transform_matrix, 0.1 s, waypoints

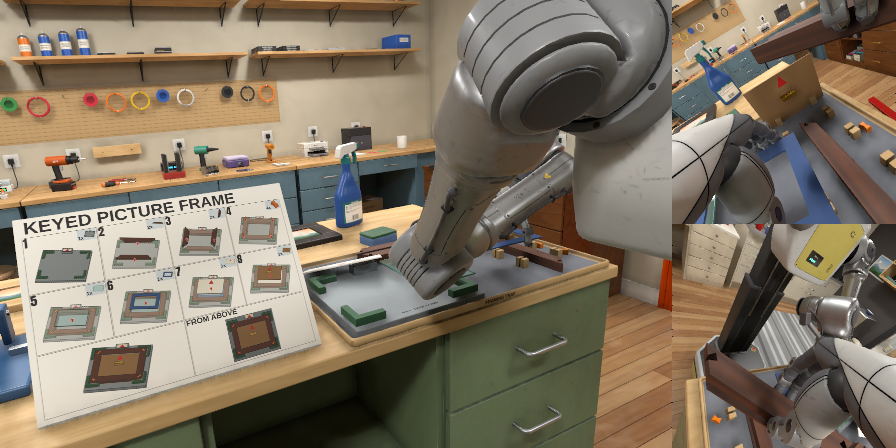R 522 -362 1078, 0 0 -100, -64 77 0, 24, tips 15 30 134, 26 70 135, 7 70 135, -11 46 60. L 505 -219 946, -1 -13 -99, -99 11 0, 104, tips 8 20 128, 25 -120 131, 7 -118 133, -12 -120 127. Base. Camera -189 578 1266, 86 -44 -26, -47 -88 -7
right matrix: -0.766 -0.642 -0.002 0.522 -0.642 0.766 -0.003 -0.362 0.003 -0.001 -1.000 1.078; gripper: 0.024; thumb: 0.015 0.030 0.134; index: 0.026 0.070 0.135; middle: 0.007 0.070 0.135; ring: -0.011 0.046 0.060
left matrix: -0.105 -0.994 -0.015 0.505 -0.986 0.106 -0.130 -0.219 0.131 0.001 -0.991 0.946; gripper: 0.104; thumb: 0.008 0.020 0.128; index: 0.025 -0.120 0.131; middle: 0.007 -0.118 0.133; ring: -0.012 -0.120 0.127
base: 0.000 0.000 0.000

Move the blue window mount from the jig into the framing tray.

right matrix: -0.762 -0.647 0.000 0.522 -0.647 0.762 0.000 -0.362 0.000 0.000 -1.000 1.078; gripper: 0.010; thumb: 0.019 0.060 0.123; index: 0.024 0.054 0.130; middle: 0.006 0.054 0.128
left matrix: -0.059 -0.998 -0.004 0.509 -0.989 0.059 -0.138 -0.227 0.138 -0.005 -0.990 0.925; gripper: 0.103; thumb: 0.005 0.003 0.131; index: 0.024 -0.109 0.134; middle: 0.007 -0.107 0.135; ring: -0.012 -0.114 0.129
